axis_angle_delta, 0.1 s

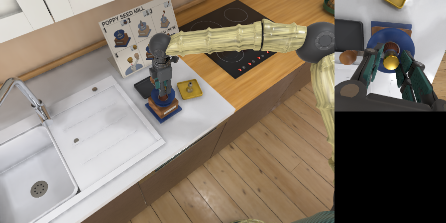R 864 -204 157, -1 0 -100, -90 44 1, 36. Camera 469 263 908, 34 -43 -84, -78 -62 0

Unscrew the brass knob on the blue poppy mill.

position: 0.0 0.0 0.0; rotation: -0.03 0.04 -1.00 5.3; gripper: 1.9
